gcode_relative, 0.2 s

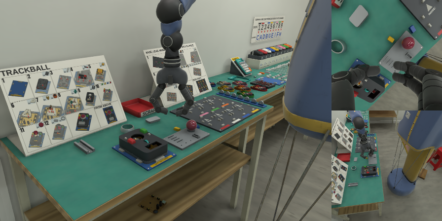R 542 -105 94, -6 4 -100, -95 -31 4, 28, tips 0 -27 158, 15 24 160, -15 24 160. Camera 166 733 483, 40 -83 -38, -90 -44 3

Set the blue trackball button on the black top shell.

G91 G1 X-18.6 Y-46.6 Z-4.6 A-0.9 B1.3 C-15.6 S28.3
